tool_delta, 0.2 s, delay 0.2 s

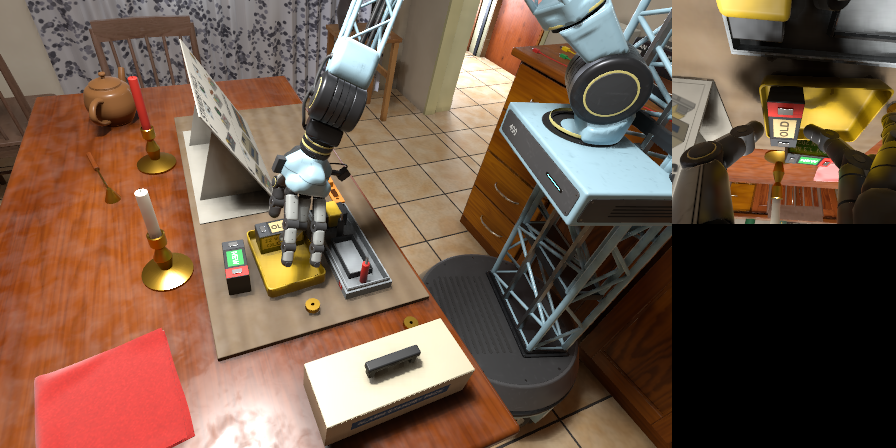R -77 568 607, -36 92 -12, 38 3 -93, 54, tips 0 -39 176, 30 123 158, 0 37 178, -30 123 158. Camera 648, 5 68 73, 100 -7 0

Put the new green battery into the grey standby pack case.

R478502465496508475504t500498500i500501499m500502500r500501499
